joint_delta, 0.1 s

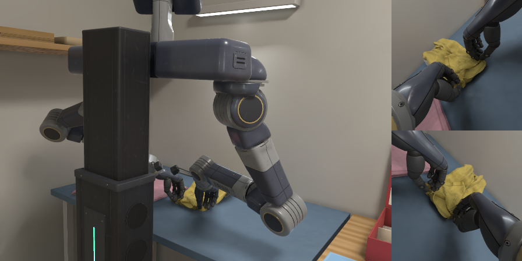R joints 31 25 -107 104 -12 -67 64, 341 88 14, 9 15 -99, 91 39 14, 0, tips 17 46 119, 20 61 124, 4 60 123, -13 59 122, -27 61 109. L joints 103 64 -141 119 16 -24 38, 334 202 15, 10 -15 -98, -93 35 -14, 1, tips 17 -43 120, 21 -58 124, 4 -59 123, -13 -59 122, -28 -60 109. Torso joints 581. Base. Camera -599 -613 484, 78 61 -16, 62 -78 4

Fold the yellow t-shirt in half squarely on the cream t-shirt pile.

R495499508494503502498500t502518491i500485495m500495499r500499500l500499500 L494497502494504499501499t502480490i500514495m500506498r500501500l500500500 B500500500
